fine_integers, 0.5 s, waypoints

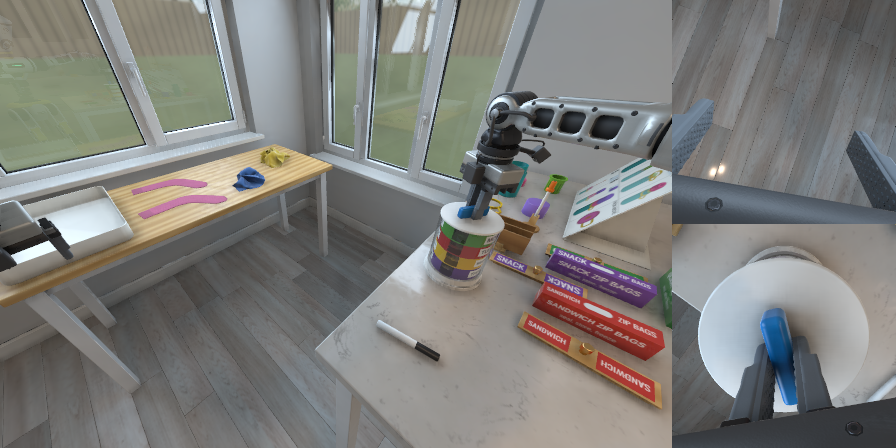R 482 -461 1067, 0 0 -100, -99 11 0, 15. L 527 366 1085, 38 29 -88, 61 -79 0, 106. Base. Head -17 36. Camera 123 -25 1369, 78 -24 -58, -30 -95 0
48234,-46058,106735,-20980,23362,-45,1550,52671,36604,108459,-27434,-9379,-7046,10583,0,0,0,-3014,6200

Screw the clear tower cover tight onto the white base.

48243,-46057,106017,-15488,27383,49,0,52761,36557,108460,-27431,-9373,-7034,10583,-20,6,-1,-3002,6200
